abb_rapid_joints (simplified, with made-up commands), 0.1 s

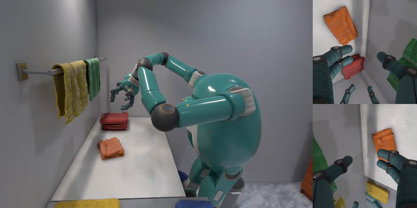R joints 112 74 -87 117 80 -66 -109, 524 -175 1091, 55 9 -83, -84 -1 -55, 46, tips 0 -32 145, 12 31 147, -12 31 146. L joints 84 38 -43 107 -120 93 70, 527 6 1095, 52 -28 -81, 84 0 54, 46, tips 0 32 145, 12 -31 147, -12 -31 146. Torso joints 476. Base. Camera 439 855 1356, -12 -95 -29, -99 10 6
T_ROB_R: MoveAbsJ [112.1,73.8,-86.9,117.1,79.8,-66.0,-109.4], v10, fine, tool0;
T_ROB_R: g_MoveTo 45.8;
T_ROB_R: Set_thumb [0.0,-32.1,145.3];
T_ROB_R: Set_index [11.5,30.7,146.6];
T_ROB_R: Set_middle [-11.5,30.7,146.4];
T_ROB_L: MoveAbsJ [84.1,38.1,-42.9,106.9,-120.0,93.1,70.5], v10, fine, tool0;
T_ROB_L: g_MoveTo 45.6;
T_ROB_L: Set_thumb [0.0,31.8,145.3];
T_ROB_L: Set_index [11.5,-30.8,146.5];
T_ROB_L: Set_middle [-11.5,-30.9,146.3];
Set_torso [476.3];
Set_base [0.0,0.0,0.0];

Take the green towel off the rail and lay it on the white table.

T_ROB_R: MoveAbsJ [115.3,76.3,-84.5,116.3,82.8,-68.1,-112.5], v300, fine, tool0;
T_ROB_R: g_MoveTo 46.1;
T_ROB_R: Set_thumb [0.0,-32.5,145.4];
T_ROB_R: Set_index [11.5,30.4,146.8];
T_ROB_R: Set_middle [-11.5,31.5,146.6];
T_ROB_L: MoveAbsJ [87.1,39.5,-40.0,107.6,-118.2,93.4,69.2], v300, fine, tool0;
T_ROB_L: g_MoveTo 45.9;
T_ROB_L: Set_thumb [0.0,32.2,145.4];
T_ROB_L: Set_index [11.5,-30.6,146.1];
T_ROB_L: Set_middle [-11.5,-31.0,145.7];
Set_torso [477.3];
